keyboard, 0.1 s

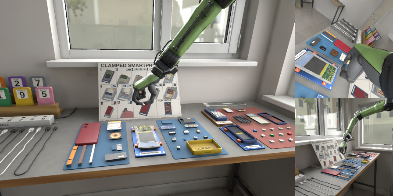R -12 259 664, -1 100 0, -99 -1 -16, 0, tips 18 35 106, 19 55 108, 7 45 62, -10 43 56. Base. Camera 375, 1 32 95, 100 -2 0

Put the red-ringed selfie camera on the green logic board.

> f11
